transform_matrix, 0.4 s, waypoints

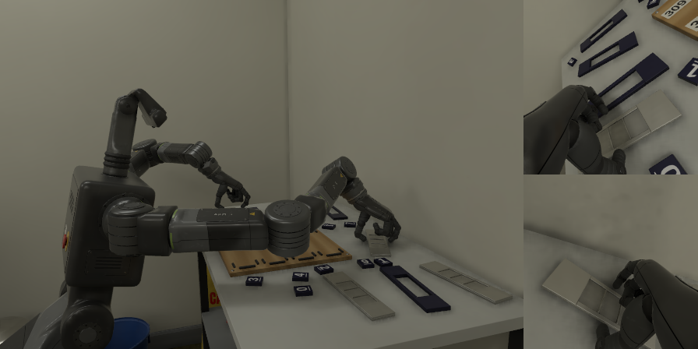R 714 -283 6, 0 1 -100, 79 -62 0, 37, tips 15 11 113, 15 83 115, 6 44 75, -10 40 66, -22 39 60. L 475 167 29, 0 0 -100, -98 21 0, 37, tips 15 -11 113, 15 -82 114, 6 -43 74, -10 -40 66, -22 -39 60. Base. Camera -46 -1084 404, 45 88 -19, 89 -46 -3
right matrix: 0.616 0.788 0.003 0.714 0.788 -0.616 0.005 -0.283 0.006 -0.001 -1.000 0.006; gripper: 0.037; thumb: 0.015 0.011 0.113; index: 0.015 0.083 0.115; middle: 0.006 0.044 0.075; ring: -0.010 0.040 0.066; little: -0.022 0.039 0.060
left matrix: -0.211 -0.977 0.003 0.475 -0.977 0.211 0.001 0.167 -0.001 -0.003 -1.000 0.029; gripper: 0.037; thumb: 0.015 -0.011 0.113; index: 0.015 -0.082 0.114; middle: 0.006 -0.043 0.074; ring: -0.010 -0.040 0.066; little: -0.022 -0.039 0.060
base: 0.000 0.000 0.000

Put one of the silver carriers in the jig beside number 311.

right matrix: 0.615 0.788 0.004 0.714 0.788 -0.615 0.005 -0.283 0.006 0.000 -1.000 0.002; middle: 0.006 0.043 0.074; little: -0.021 0.039 0.059
left matrix: -0.211 -0.977 0.003 0.475 -0.977 0.211 0.000 0.167 -0.001 -0.003 -1.000 0.029; thumb: 0.015 -0.010 0.113; middle: 0.006 -0.044 0.074; little: -0.021 -0.039 0.060
